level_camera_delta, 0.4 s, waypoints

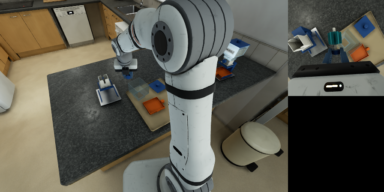R -90 458 563, 0 96 29, 100 0 2, 25. Camera 1568, 0 74 67, 100 0 0

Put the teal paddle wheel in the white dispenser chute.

R363497497500452501475
